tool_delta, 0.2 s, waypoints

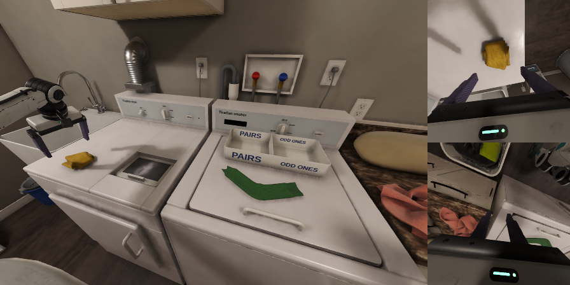R 501 281 16, 2 96 30, -100 0 6, 45. L -615 344 496, -39 90 18, -41 0 -91, 125. Base. Camera 1362, 0 56 83, 100 0 0

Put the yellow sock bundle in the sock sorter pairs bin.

R461552519500500500500 L524497541 B500500501
